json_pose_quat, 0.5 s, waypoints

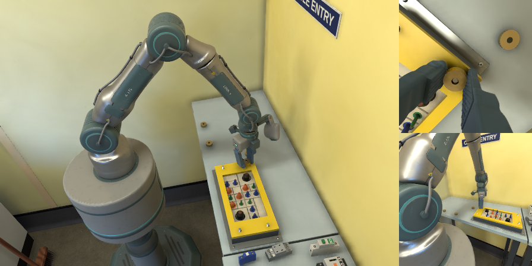R 502 -193 59, 1 0 -100, 100 9 1, 26. Base. Camera 40 -889 973, 27 69 -67, 89 -45 -11
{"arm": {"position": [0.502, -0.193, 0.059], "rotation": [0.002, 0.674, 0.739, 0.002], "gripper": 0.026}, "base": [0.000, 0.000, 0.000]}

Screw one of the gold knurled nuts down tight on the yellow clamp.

{"arm": {"position": [0.497, -0.205, 0.060], "rotation": [-0.002, 0.955, 0.297, -0.001], "gripper": 0.000}}
